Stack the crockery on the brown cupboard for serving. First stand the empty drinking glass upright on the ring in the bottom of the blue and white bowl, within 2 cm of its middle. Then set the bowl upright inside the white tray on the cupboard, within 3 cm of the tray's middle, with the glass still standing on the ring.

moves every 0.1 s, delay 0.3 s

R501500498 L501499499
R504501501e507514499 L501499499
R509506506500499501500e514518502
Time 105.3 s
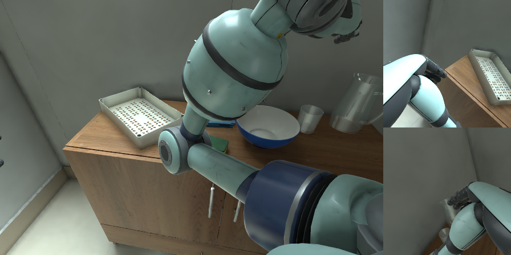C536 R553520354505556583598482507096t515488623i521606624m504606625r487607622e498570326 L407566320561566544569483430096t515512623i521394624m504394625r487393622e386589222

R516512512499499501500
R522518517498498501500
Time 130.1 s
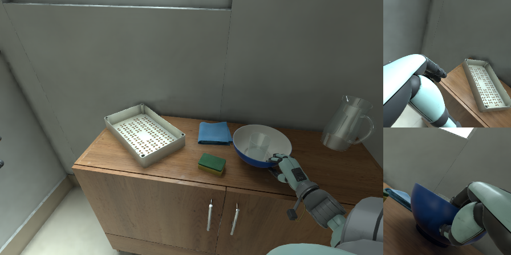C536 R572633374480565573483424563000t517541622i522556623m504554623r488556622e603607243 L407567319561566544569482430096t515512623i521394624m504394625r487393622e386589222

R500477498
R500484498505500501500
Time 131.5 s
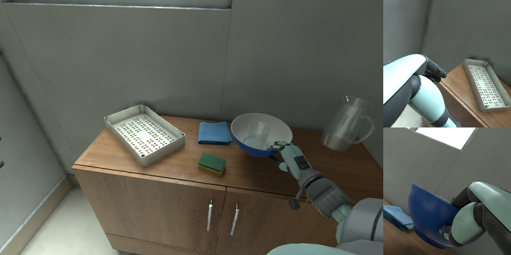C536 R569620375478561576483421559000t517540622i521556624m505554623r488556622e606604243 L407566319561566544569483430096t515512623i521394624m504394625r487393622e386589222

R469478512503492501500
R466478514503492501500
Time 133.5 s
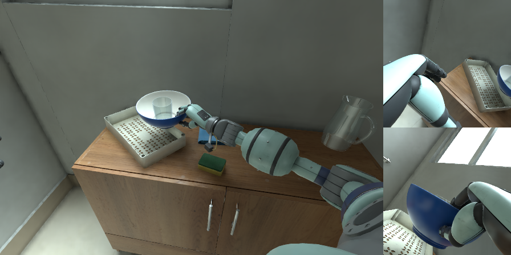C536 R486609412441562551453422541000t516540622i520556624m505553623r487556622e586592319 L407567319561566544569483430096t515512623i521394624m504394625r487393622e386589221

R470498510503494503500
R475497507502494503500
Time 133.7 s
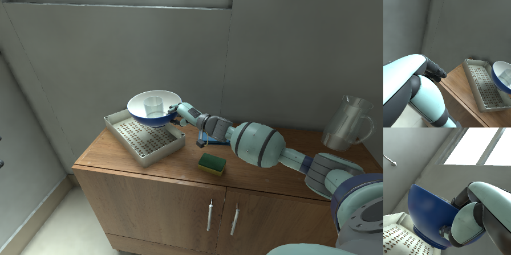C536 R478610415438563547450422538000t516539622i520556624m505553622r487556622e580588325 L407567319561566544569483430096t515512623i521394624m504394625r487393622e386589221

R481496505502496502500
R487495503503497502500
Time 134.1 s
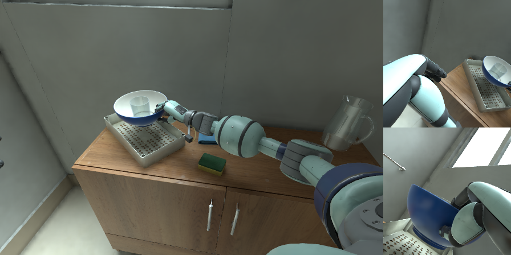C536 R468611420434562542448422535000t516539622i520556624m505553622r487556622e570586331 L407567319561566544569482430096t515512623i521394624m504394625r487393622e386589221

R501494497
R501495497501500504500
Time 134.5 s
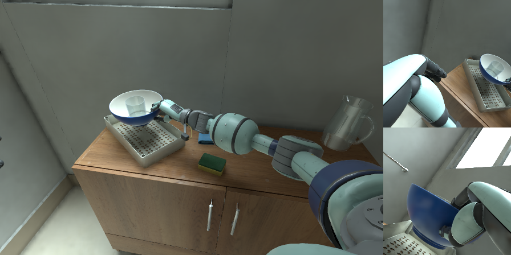C536 R465611421434562541447422533000t516539622i520556624m505554622r487556622e565585333 L407567319561566544569482430096t515512623i521394624m504394625r487393622e386589221

R502497498502500503500
R503502498
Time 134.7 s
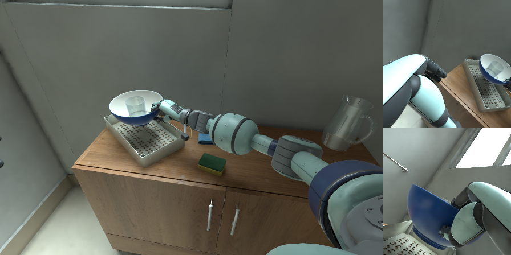C536 R464611421433562541448422534000t516539622i520556624m505553622r487556622e565585333 L407567319561566544569483430096t515512623i521394624m504394625r487393622e386589221

R503509498
R502515498
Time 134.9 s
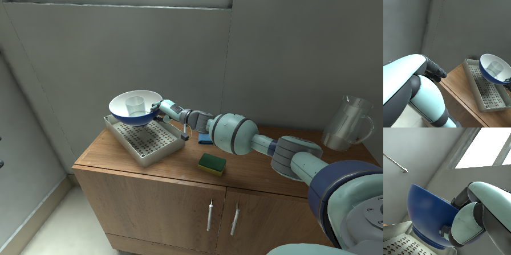C536 R464612421433562541448422534000t516539622i520556624m505553622r487556622e564585333 L407567319561566544569482430096t515512623i521394624m504394625r487393622e386589221

R502520497
R502522497502500503500
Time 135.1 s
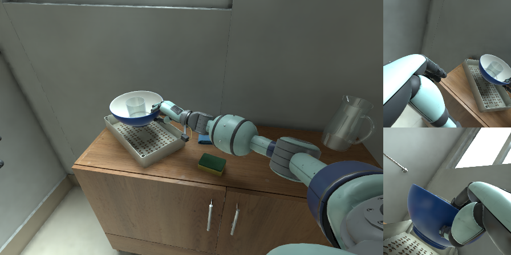C536 R465615421433562541448421534000t516539622i520556624m505553622r487556622e563586332 L407567319561566544569482430096t515512623i521394624m504394625r487393622e386589221

R502521496
R502517496
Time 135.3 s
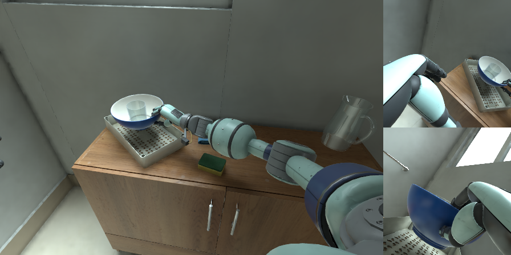C536 R465618421433562541448421534000t516539622i520556624m505553622r487556622e562587332 L407567319561566544569482430096t515512623i521394624m504394625r487393622e386589221

R502512496
R502508495501501501500
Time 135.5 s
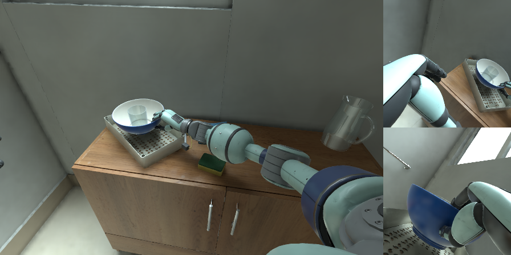C536 R465626421433562540448421534000t516539622i520556624m505553622r487556622e557591330 L407567319561566544569482430096t515512623i521394624m504394625r487393622e386589221

R502504495t503528486i500490497r501498499
R503502496501500501500
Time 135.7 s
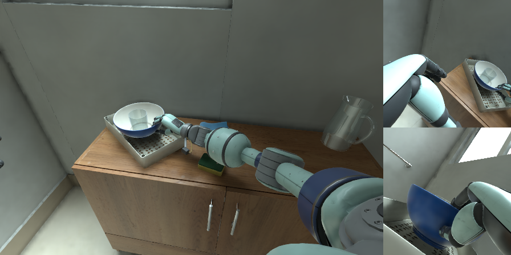C536 R465630421433562541448421534000t516539622i520556624m505553622r487556622e554592330 L407567319561566544569482430096t515512623i521394624m504394625r487393622e386589221

R502500496501500501500
hold
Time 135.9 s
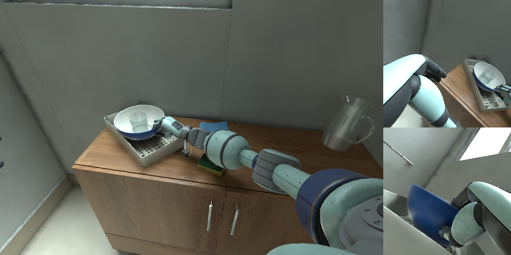C536 R465632421434563540447422535000t516539622i520556624m505553622r487556622e554593330 L407567319561566544569482430096t515512623i521394624m504394625r487393622e386589221

Rt502529485i499488495
hold
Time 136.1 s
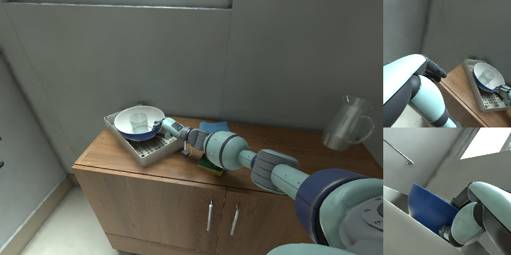C536 R465633422434563540447423535000t517540622i521557624m505554622r488557622e552593330 L407566319561566544569483430096t515512623i521394624m504394625r487393622e386589222

hold
R502496496t503527486i500489496m500495497r500497499
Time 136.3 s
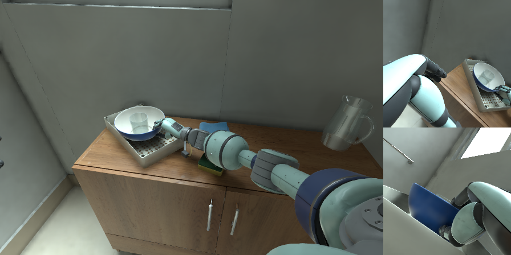C536 R465633422434564540447423535000t517540622i521557624m505554623r488557622e552593330 L407566319561566544569483430096t515512623i521394624m504394625r487393622e386589222

hold
hold
R502495496502500503500
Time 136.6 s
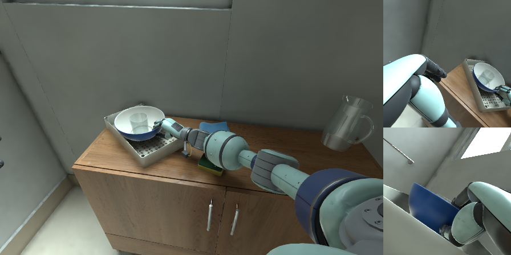C536 R465633421434564540447423535000t516541622i520556623m505554623r488557622e553593330 L407567319561566544569483430096t515512623i521394624m504394625r487393622e386589222

R502497497500500500500t501518492i500493498m500497498r500498499
Rt500503499i500499500m500499500r500499500
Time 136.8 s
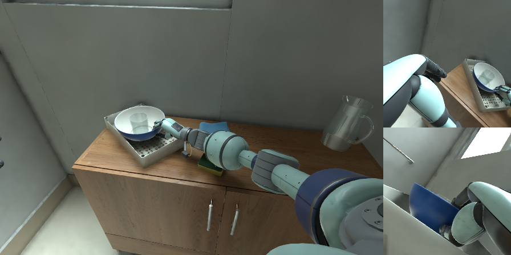C536 R465633421434564540447423535000t516541622i520556623m504554622r488557622e553593330 L407567319561566544569483430096t515512623i521394624m504394625r487393622e386589222

Rt500499500i500501500m500501500r500501500
R502498496
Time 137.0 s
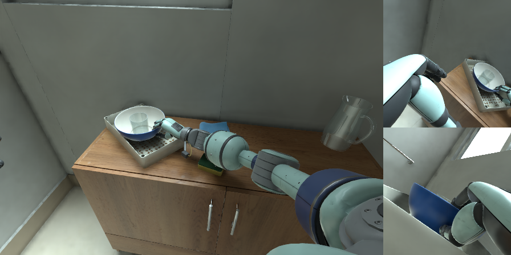C536 R465633421434563540447423535000t516541622i520556624m504554622r488557622e553593330 L407567319561566544569483430096t515512623i521394624m504394625r487393622e386589222

Rt500500499m500501500r500501500
Rt500499500i500500499m500501500r500502500
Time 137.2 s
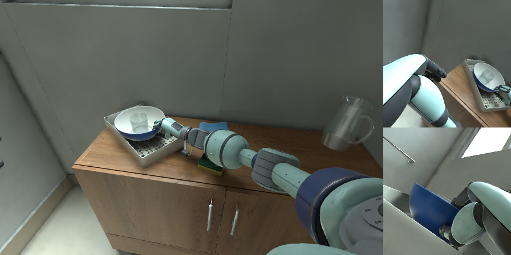C536 R465633422435565539446424536002t516540622i520558624m504555623r487557622e553592331 L407566319561566544569483430096t515512623i521394624m504394625r487393622e386589222

Rt500496500i500503500m500504500r500504500
Rt500496500i500504500r500504500
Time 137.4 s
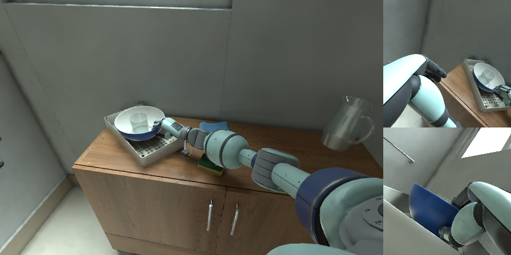C536 R465633422435564539446424535003t516539622i520559624m504556623r487558622e553592330 L407566319561566544569483430096t515512623i521394624m504394625r487393622e386589222

Ri500504500
Rt500499500i500501500
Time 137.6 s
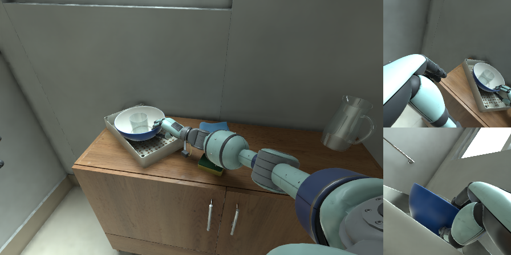C536 R465633421434564540446423535005t516538622i520559624m504556623r487559622e553593330 L407567319561566544569483430096t515512623i521394624m504394625r487393622e386589222

R502497497t499497501i500501501m500503501r500504500
R504492496t499495502i501501501m500504502
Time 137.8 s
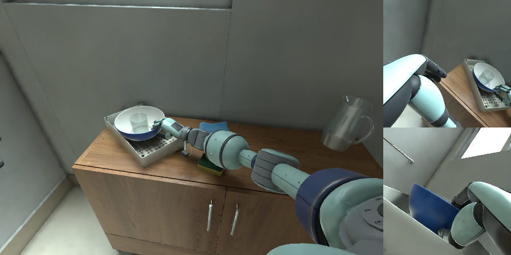C536 R465633422434564540447423535011t516535622i520562624m504559623r487562622e553593330 L407566319561566544569483430096t515512623i521394624m504394625r487393622e386589222

R507484494t499495502m500504502r500503499
R510477493i501501501
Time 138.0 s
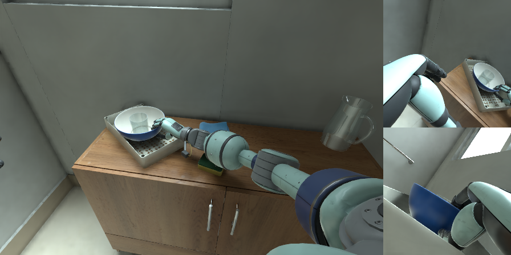C536 R465633421434564540447423535013t516534622i520563624m504560623r487563622e553593330 L407566319561566544569483430096t515512623i521394624m504394625r487393622e386589222

R513471492500501500500t500495501i500504501m500505501r500503500
R518464489500502500500t500492500i500508500m500508500r500506500
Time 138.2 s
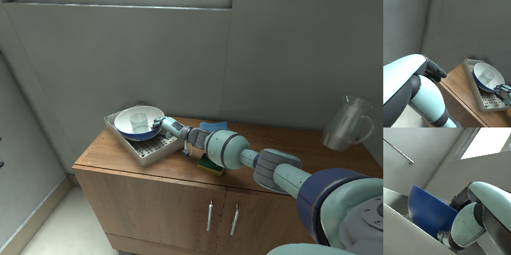C536 R466631421434564540447423535017t515531623i521564625m504563624r487566622e554592330 L407567319561566544569483430096t515512623i521394624m504394625r487393622e386589222

R523462485500503500500t500490500i500510500m500510500r500509500
R529465481500507500500t500491500i500509500m500508500r500508500
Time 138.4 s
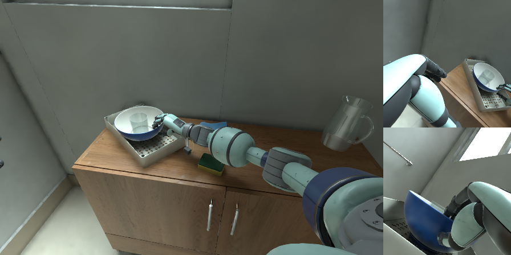C536 R468624420435564540447423535022t515528624i521565625m504565625r487567621e563590330 L407566319561566544569483430096t515512623i521394624m504394625r487393622e386589222

R531472479500509500500i500505500
R529477480500509501500m500502500
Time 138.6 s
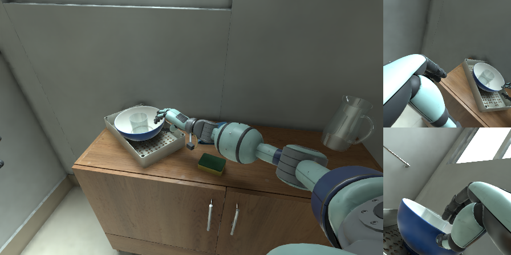C536 R473616417436564542447423536034t515522624i521571625m504571625r487572622e573587329 L407567319561566544569483430096t515512623i521394624m504394625r487393622e386589222

R524481483500507501500
R517487488500505500500
